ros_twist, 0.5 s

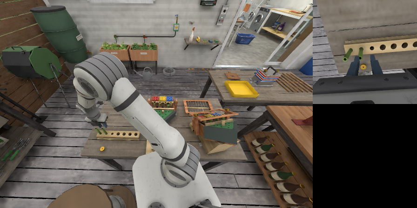R 438 374 146, 0 0 -100, -32 -95 0, 28. Base. Head -17 50. Camera -3 128 789, 62 -19 -76, -29 -96 0

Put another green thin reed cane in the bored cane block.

twist: {linear: {x: -0.003, y: 0.027, z: -0.006}, angular: {x: 0.00, y: 0.00, z: 0.00}}
gripper: {position: 0.028}
cmd_vel: {linear: {x: 0.000, y: 0.000}, angular: {z: 0.000}}
head: {pan: 0.00, tilt: 0.00}
